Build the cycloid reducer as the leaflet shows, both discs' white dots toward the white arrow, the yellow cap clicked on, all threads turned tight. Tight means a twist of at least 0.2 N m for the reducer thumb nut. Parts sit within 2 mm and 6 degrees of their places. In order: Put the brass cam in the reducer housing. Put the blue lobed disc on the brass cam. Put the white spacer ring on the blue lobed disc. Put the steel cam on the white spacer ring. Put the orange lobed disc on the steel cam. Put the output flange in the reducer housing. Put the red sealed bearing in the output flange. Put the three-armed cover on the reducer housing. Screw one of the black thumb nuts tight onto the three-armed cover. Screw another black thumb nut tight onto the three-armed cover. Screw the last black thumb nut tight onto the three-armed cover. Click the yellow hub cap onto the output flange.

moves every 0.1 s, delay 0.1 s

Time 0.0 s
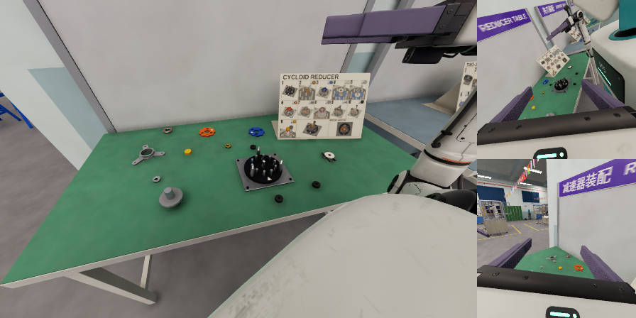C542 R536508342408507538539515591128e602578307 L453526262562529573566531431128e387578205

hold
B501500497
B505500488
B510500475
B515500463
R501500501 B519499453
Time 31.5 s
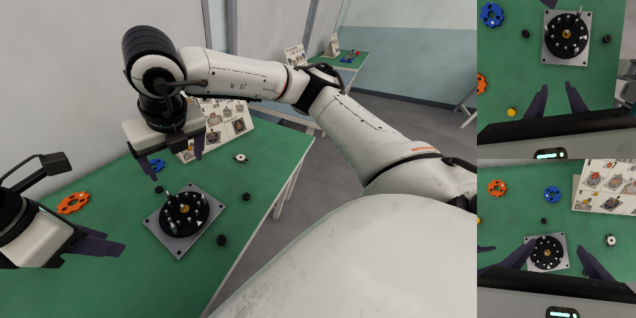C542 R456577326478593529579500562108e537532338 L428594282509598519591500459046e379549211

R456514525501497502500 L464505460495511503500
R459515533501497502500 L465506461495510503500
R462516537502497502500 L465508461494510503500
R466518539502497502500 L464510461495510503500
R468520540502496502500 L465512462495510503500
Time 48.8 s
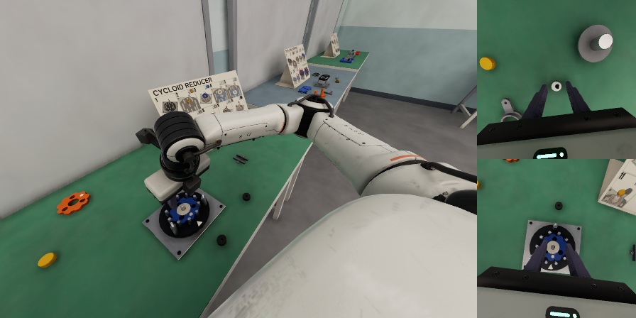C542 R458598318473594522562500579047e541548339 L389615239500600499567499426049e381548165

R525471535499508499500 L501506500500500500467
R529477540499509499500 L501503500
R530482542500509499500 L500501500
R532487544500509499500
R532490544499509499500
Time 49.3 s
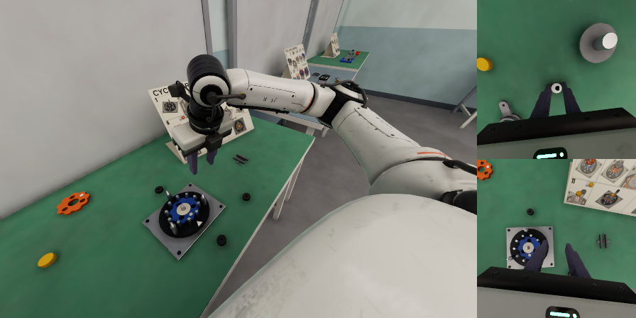C542 R473585338478594524573500568047e556541340 L389617239500600499567499426027e381548165

R532495544499509499500
R531499543500509499500
R528504539500508499500
R523507532500506499500
R516512522500504500500
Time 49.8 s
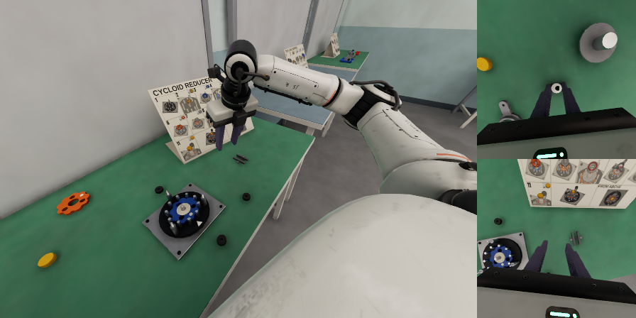C542 R489584361483595525583500556047e572541337 L389617239500600499567499426026e381548165

R510515513500503500500
R504511506
hold
hold
hold
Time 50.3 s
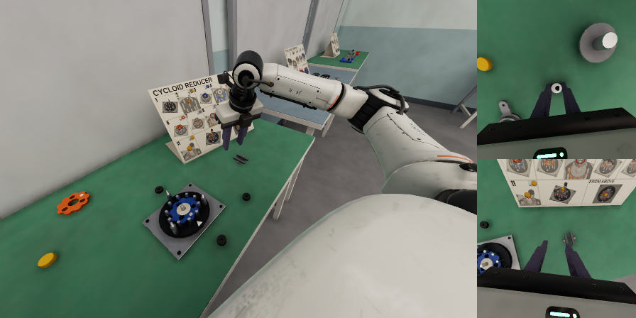C542 R493589366484595526585500553047e576543336 L389617239500600499567499426026e381548165

hold
hold
L501490501500498500500
L502480503500495500500
L508473508500489500500
L515470516500482500500
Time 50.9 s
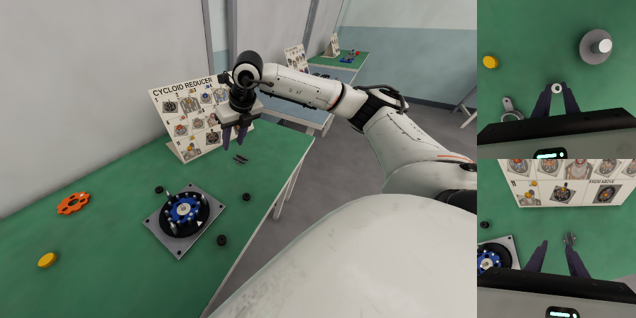C542 R493589366484595526585500553047e576543336 L390612240500600500571499430026e380548166

L522471525500477500500e491500535
Re501496501 L529475532500474500500e491500546
L533479535500472500500e493501551
L534482537500471500500e496497553
L535486539500471499500e500488554
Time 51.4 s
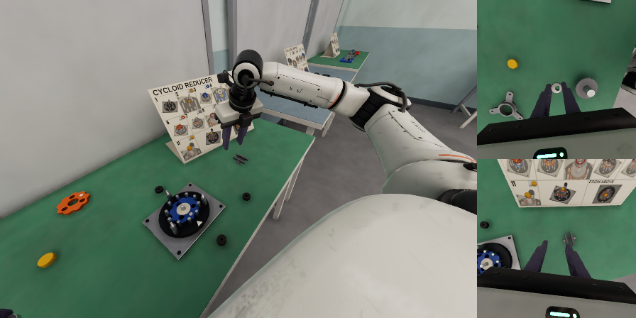C542 R493588366484595526585500553047e576542336 L405597256500600500595500470026e376548186

L536489539501471499500e505486553
L536490539501471500500e508483550
L536492539501471500500e512484551
L536494540501471500500e517488549
L536496540501471500500e520493547
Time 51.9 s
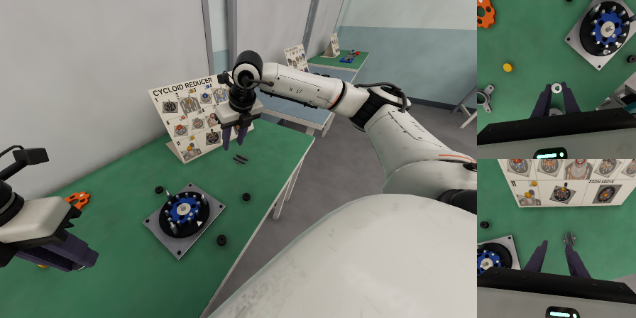C542 R493589366484595526585500553047e576541336 L424592278500600500597500524026e380540215

L536498540501471500500
L536500540501471500500
L536502540501471500500
L536503540501472500500
L533506537502474500500
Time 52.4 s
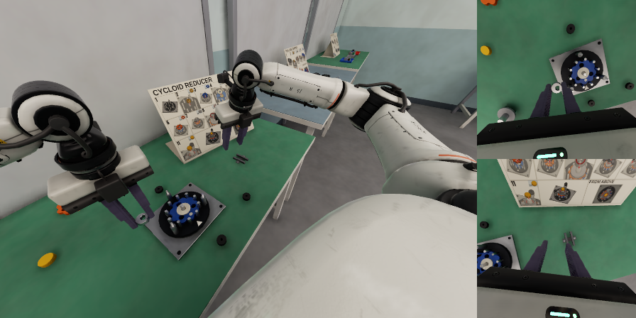C542 R493589366484595526585500553047e576542336 L444592299500600499570500571026e394537241

L529510533502477500500
L522513525501483499500
L516515518501490499500
L508514509501495500500
L502512503
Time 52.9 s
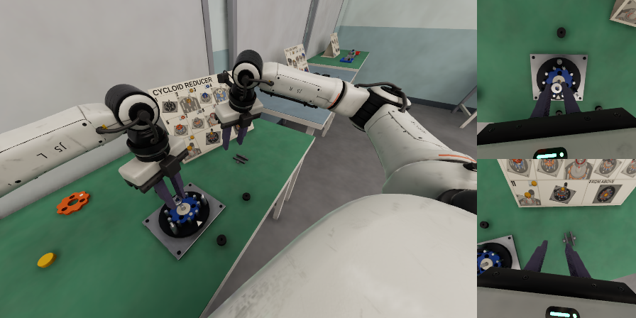C542 R493589366484595526585500553047e576542336 L457598313500600500544500590026e409538255

L499508501
L499504500
hold
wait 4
L500501500
L500503500500501500500
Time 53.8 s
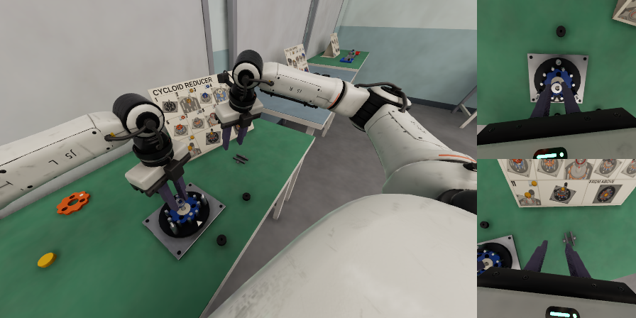C542 R493589366484595526585500553047e576542336 L457601314500600501543499590026e410540255

L500505500
L500505500
L500505500
L500506500
L500506500
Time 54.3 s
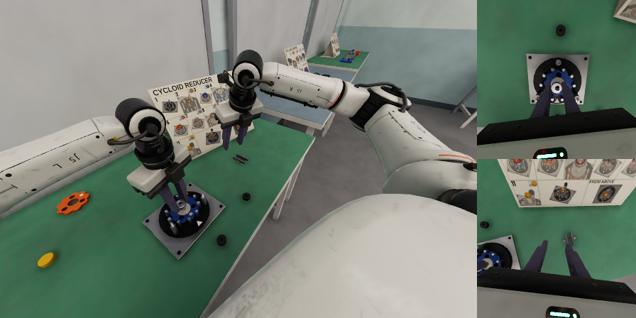C542 R493589366484595526585500553047e576542336 L457603314500600501544499590026e410541255

L500505500
L500505500
L500505500
L500505500
L500505500
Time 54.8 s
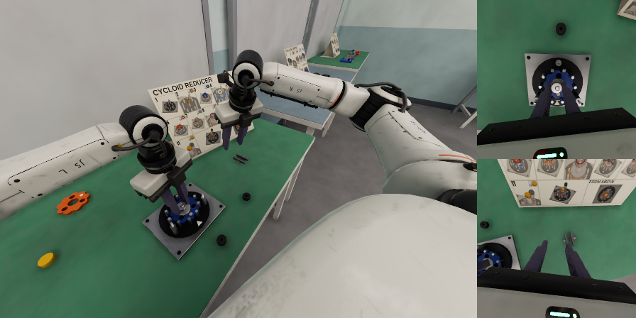C542 R493589366484595526585500553047e576542336 L457606314500600501544499590026e410543255

L500504500
L500503500
L500502500500500500510
L500500500500500500509
L500500500
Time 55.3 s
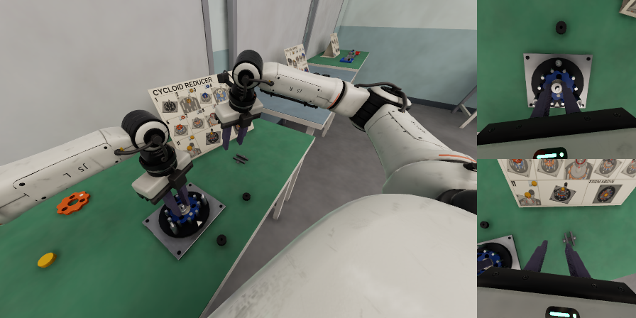C542 R493589366484595526585500553047e576542336 L457608314500600501544499590026e410544255

hold
hold
hold
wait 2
L500489500
L498479500500501500500
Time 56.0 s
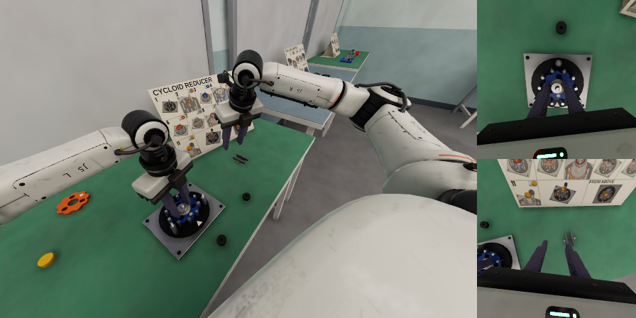C542 R493589366484595526585500553047e576542336 L457608314500600501544499590035e410544255

L492478501501502501500
L482483502501503502507
R500500500 L471486504501505503500
L462489505502506504522
L455492506503507505500
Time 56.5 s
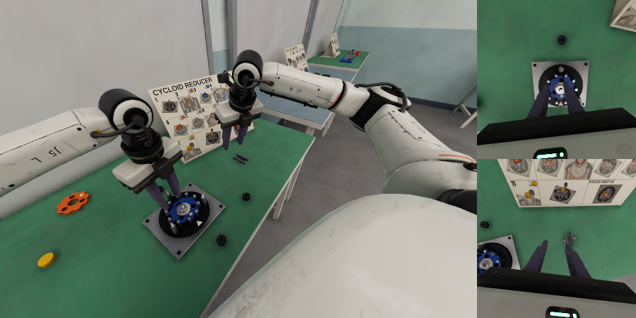C542 R493589366484595526585500553047e576542336 L450598315497600502549499587035e407538253

L450494506503507505536
L448496506503507505500
L447498507503508505540
L448499507504508505540
L448500507504507505539
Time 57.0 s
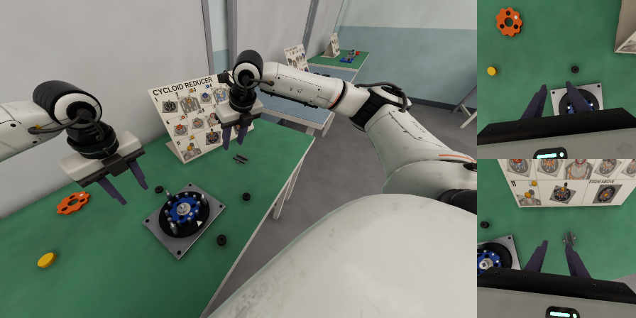C542 R493589366484595526585500553047e576542336 L423595318489599509561499580061e397536245

L448502507504507505500
L448504507504508505509
L449506507504508505500
L449506507505508505500
L449508507505508504500
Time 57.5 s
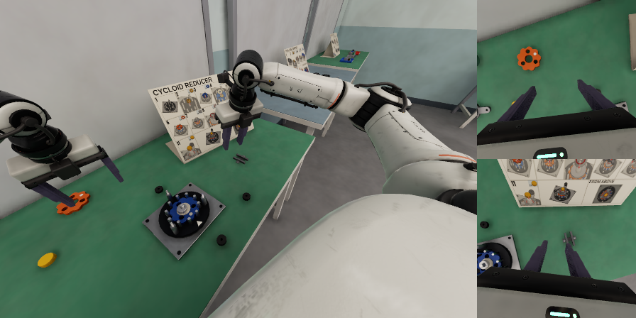C542 R493589366484595526585500553047e576542336 L394597322483597518572500570108e390537236

L450510507505507504500
L454513507505507504500
L458515506504507504500
L467517505504505503500
L476518504503503502500
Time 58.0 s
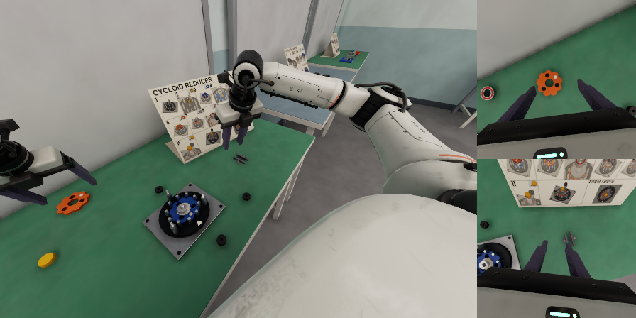C542 R493589366484595526585500553047e576542336 L368603325479594528581500559108e387541231

L487515503
L495511502
L499506500
L500503500
hold
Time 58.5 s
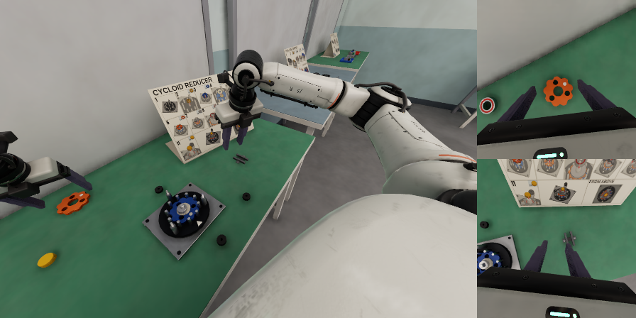C542 R493589366484595526585500553047e576542336 L361610327479593531583500556108e387545231

hold
hold
L501507501500501500500
L501513502
L501514501500501501500
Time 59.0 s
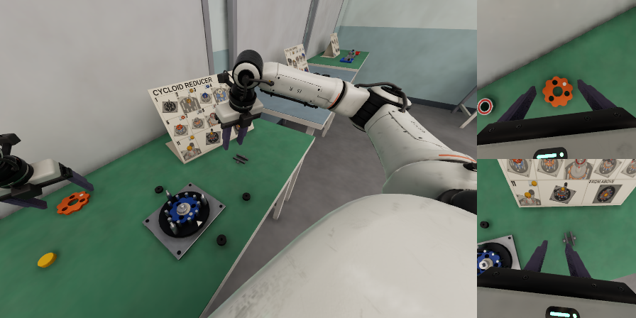C542 R493589366484595526585500553047e576542336 L361613327479593532583500556108e387546231

L500510501
L500505500
hold
L500500500500500499465
hold
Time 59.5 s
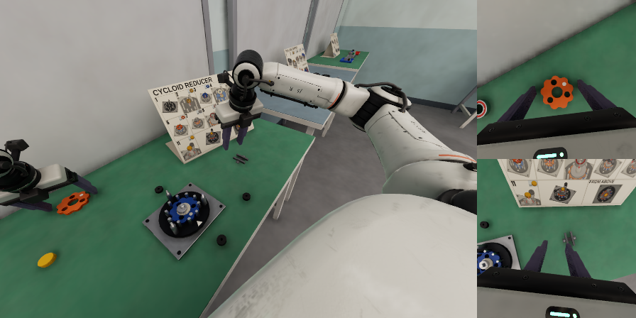C542 R493589366484595526585500553047e576542336 L361616327478592532583500555108e388548232

L501500500500500500500
hold
hold
hold
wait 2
L500491500500502500500
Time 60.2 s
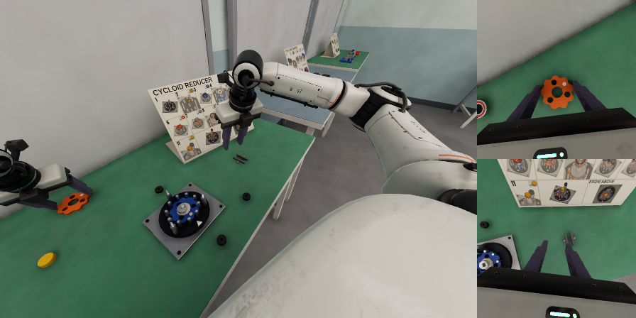C542 R493589366484595526585500553047e576542336 L361616327479592532583500555085e388548232

L503481500500505500500
L511473499500510500500
L521472498500516500500
L533473497500522500500
L542475497500526500500
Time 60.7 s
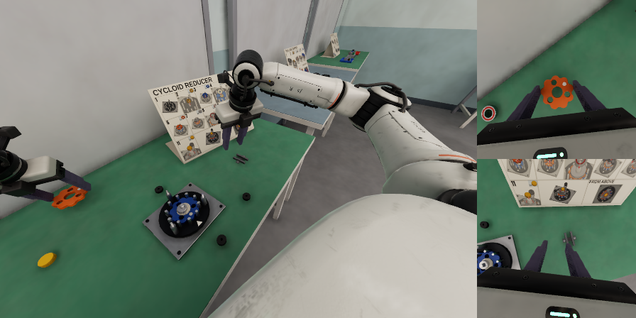C542 R493589366484595526585500553047e576542336 L368605327485592536593501538085e386544228

L548480496500528499500
L551484495500528499500
L553487494499528499500
L554489494499529500500
L555491494500529500500
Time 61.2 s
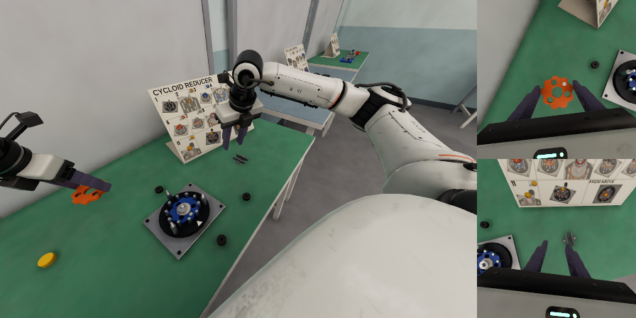C542 R493589366484595526585500553047e576542336 L395595324505592538599501486085e383541224

L555493493500529499500
L554495493499529499500
L554497493499528499500
L554498493500528500500
L553500492500529500500
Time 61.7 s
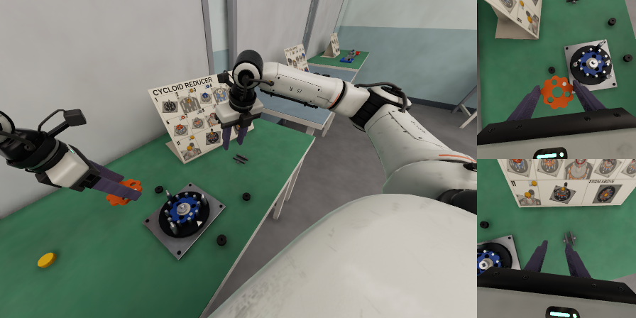C542 R493589366484595526585500553047e576542336 L425592320524592530577500436085e385541229

L553502492500528499500
L552504491500527499500
L547507492500525500500
L541509493500522500500
L530512495500515500500
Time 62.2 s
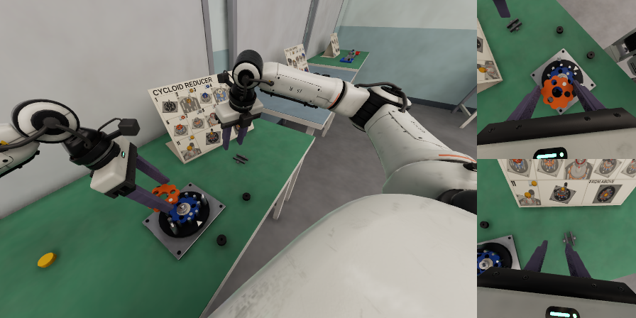C542 R493589366484595526585500553047e576542336 L452595316536592514536501407085e393544239

L520514497500508500500
L510514498500504499500e503504503
L504511500
L500506501
L500503500
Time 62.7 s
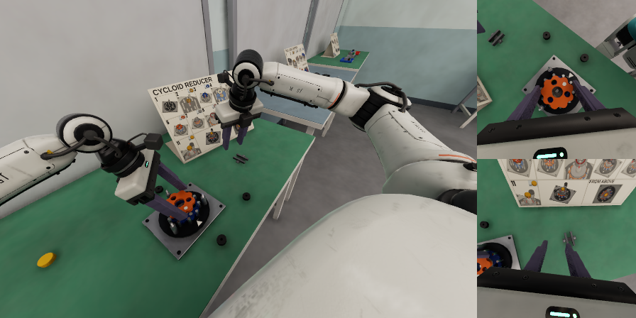C542 R493588366484595526585500553047e576541336 L460601315538592510524500403085e397546244

L499501500
hold
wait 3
L501501499
L501503499
L501505500
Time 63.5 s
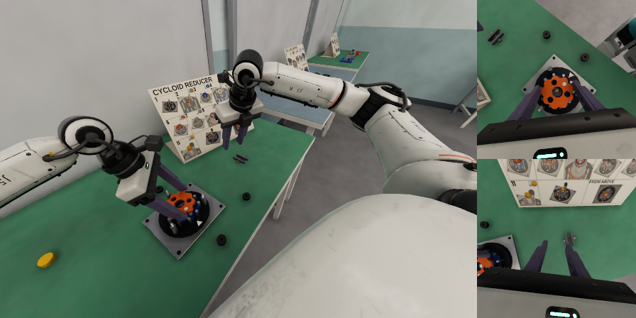C542 R493588366484595526585500553047e576541336 L460602315538592510524500403085e397547244

L501505500
L500505500
L500505500
L500504500
L500503500
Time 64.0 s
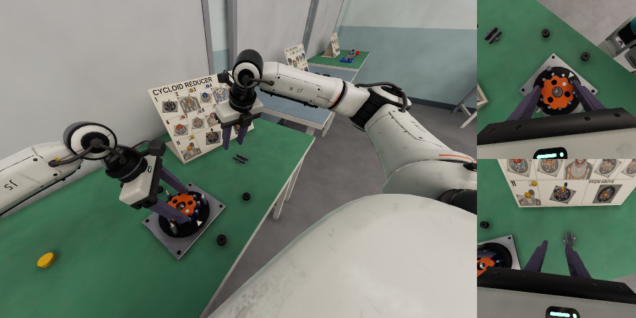C542 R493588366484595526585500553047e576541336 L460605315538592510524500403085e397548243

L500502500500500501510
L500500500500500500507
hold
L500500500500500500500
hold
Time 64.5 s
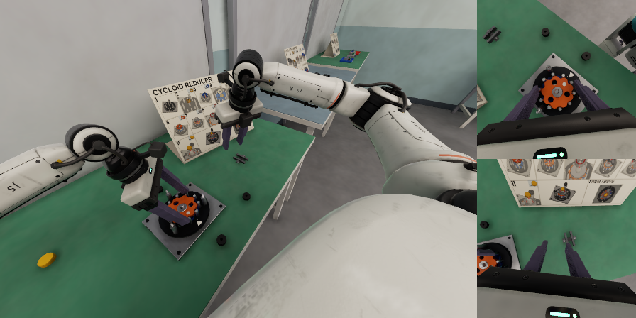C542 R493588366484595526585500553047e576541336 L460605315538592510524500403092e397549243

hold
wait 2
R497493495501498500500 L499489500500499500500
R493486488501495500500 L497477500500497500500
R488484479501492500500 L490475499500493500500
R483488470500489501500 L480479497500489500500
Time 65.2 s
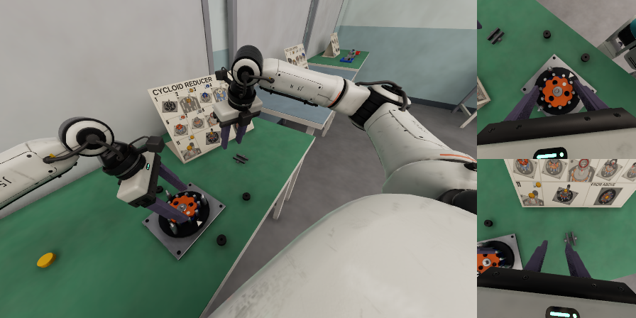C542 R491585363483595526583500556047e575541336 L460601315537592511526501404092e396546243

R477491462501486501500 L468483496500484499500
R474493457501484501500 L458485495500479499496
R473494453501484501500 L451488494500476499500
R473496452501483501500 L447491493501475499492
R473498452501483501500 L445493493501474499500
